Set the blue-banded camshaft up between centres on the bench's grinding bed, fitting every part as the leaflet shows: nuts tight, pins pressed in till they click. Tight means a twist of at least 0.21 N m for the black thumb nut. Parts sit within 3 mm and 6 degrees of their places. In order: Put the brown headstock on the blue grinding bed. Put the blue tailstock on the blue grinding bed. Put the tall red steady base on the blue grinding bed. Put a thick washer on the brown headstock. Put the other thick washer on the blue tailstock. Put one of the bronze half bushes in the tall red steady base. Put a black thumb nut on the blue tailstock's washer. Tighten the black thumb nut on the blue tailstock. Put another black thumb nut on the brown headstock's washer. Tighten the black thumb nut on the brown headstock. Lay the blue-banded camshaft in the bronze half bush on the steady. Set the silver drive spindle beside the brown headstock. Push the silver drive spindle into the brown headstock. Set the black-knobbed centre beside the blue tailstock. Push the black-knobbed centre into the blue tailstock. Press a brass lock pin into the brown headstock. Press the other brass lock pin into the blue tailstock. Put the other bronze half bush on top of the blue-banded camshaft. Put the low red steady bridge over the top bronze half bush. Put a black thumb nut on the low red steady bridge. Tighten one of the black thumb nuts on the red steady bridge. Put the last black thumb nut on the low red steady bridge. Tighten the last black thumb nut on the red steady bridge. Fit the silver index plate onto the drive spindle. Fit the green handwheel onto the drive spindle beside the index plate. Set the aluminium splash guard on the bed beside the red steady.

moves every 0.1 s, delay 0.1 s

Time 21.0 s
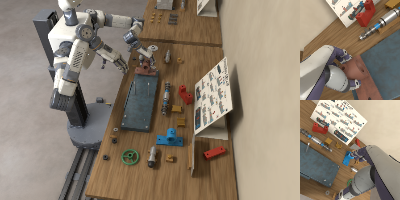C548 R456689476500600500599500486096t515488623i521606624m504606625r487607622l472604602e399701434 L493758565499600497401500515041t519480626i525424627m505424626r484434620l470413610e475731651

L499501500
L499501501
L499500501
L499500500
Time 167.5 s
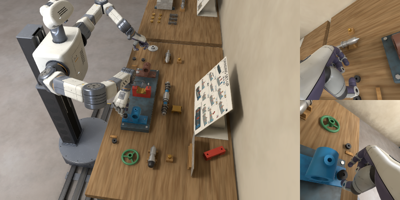C548 R463763468500600500462500407022t515521624i515573626m506543574r490540566l478539560e441683426 L484753601500600499402500479019t517477607i517429608m506457575r490460566l479461559e413703667

R507482531500489500500t500497500e510477529
R508478539500486500500t500499500i500501500e510474536
R508475544500484500500e509472541
R509473546500484500500e507471543
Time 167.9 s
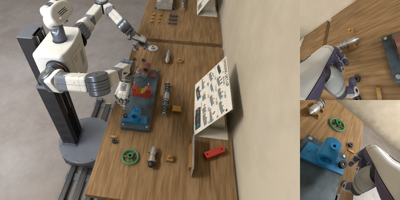C548 R466755482500600500479500402025t515519624i515575626m506543574r490540566l478539560e445673439 L484753601500600499402500479019t517477607i517429608m506457575r490460566l479461559e413703667

R509474546500484500500e503470544
R508475545500484500500e500474541
R508475543501484500500e500482535
R507478538501486500500e500490528
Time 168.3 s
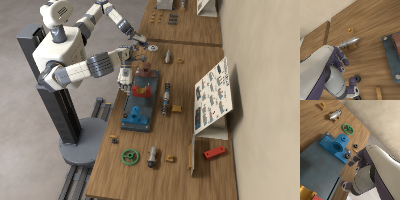C548 R469745500500600500500500400025t515519624i515575626m506543574r490540566l478539560e446663455 L483753602500600499402500479019t517477607i517429608m506457575r490460566l479461559e413703667

R506483529500489500500
R504488521500492500500
R502493511
R501497504
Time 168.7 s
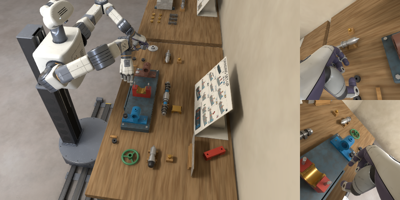C548 R471739509500600500512500401025t515519624i515575626m506543574r490540566l478539560e446661462 L484753601500600499402500479019t517477607i517429608m506457575r490460566l479461559e413703667

hold
hold
B500502500
B500509500
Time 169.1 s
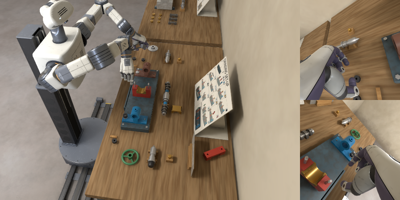C548 R471739509500600500512500401025t515519624i515575626m506543574r490540566l478539560e446661462 L484753601500600499402500479019t517477607i517429608m506457575r490460566l479461559e413703667

B500519500
B500529500
B500539500
B500547500
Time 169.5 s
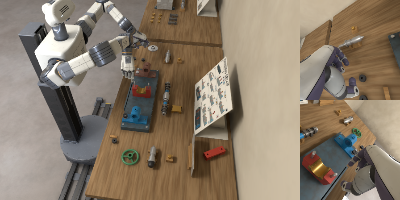C548 R473739519500600500512500401025t515519624i515575626m506543574r490540566l478539560e448661473 L485753612500600500402500479019t517477607i517429608m506457575r490460566l479461559e415703677

B500555500
B500562500
B500567500
B500570500
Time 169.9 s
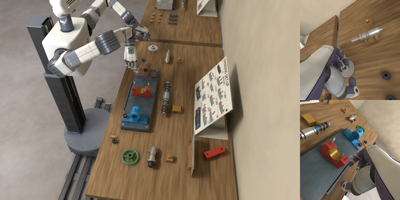C548 R476739543500600500512500401025t515519624i515575626m506543574r490540566l478539560e451661497 L488753636500600500402500479019t517477607i517429608m506457575r490460566l479461559e418703702

B500572500
B501573500
B501572500
B500571499
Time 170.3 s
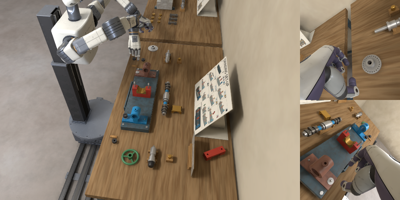C548 R481739573500600500512500401025t515519624i515575626m506543574r490540566l478539560e455661527 L493753666500600499402500479019t517477607i517429608m506457575r490460566l479461559e422703731

B500566499
B500562500
B500554500
B500548500
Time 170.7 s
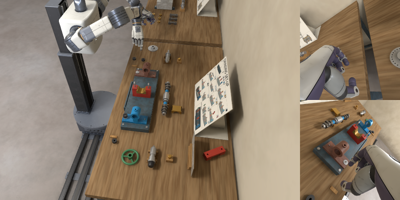C548 R484739597500600500512500401025t515519624i515575626m506543574r490540566l478539560e458661547 L496753689500600499402499479019t517477607i517429608m506457575r490460566l479461559e425703751

B500540500
B500530500
B500520500
B500510500
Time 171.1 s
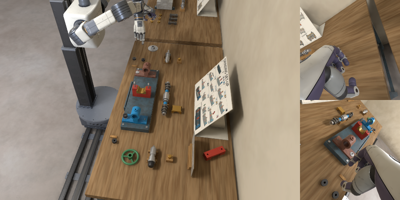C548 R486739613500600499512499401025t515519624i515575626m506543574r490540566l478539560e461661565 L498753705500600499402499479019t517477607i517429608m506457575r490460566l479461559e428703770

hold
hold
hold
hold
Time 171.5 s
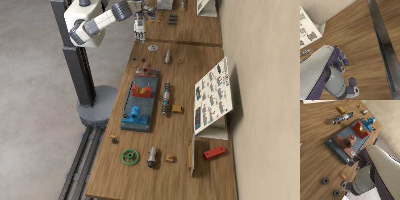C548 R486739612500600500512500401025t515519624i515575626m506543574r490540566l478539560e461661566 L498753705500600499402500479019t517477607i517429608m506457575r490460566l479461559e428703771

hold
R500510500
R500520500
R500534500
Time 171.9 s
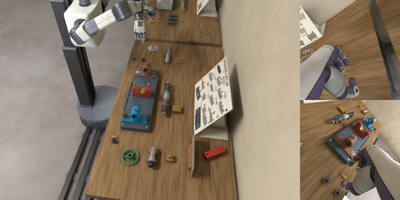C548 R486741613500600500512500401025t515519624i515575626m506543574r490540566l478539560e461662566 L498753705500600499402500479019t517477607i517429608m506457575r490460566l479461559e428703771

R501541501
R500547501
R500548501
R500546501
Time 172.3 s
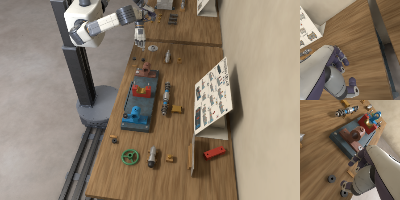C548 R486760613500600500512500401025t515519624i515575626m506543574r490540566l478539560e467673570 L498753705500600499402500479019t517477607i517429608m506457575r490460566l479461559e428703771

R500541501
R500532500
R500521500
R500511500e503510499
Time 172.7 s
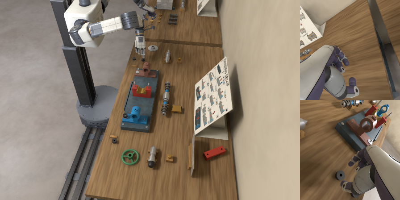C548 R486773613500600500512500401025t515519624i515575626m506543574r490540566l478539560e470681572 L498753705500600499402500479019t517477607i517429608m506457575r490460566l479461559e428703771

hold
hold
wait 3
R500500499
hold
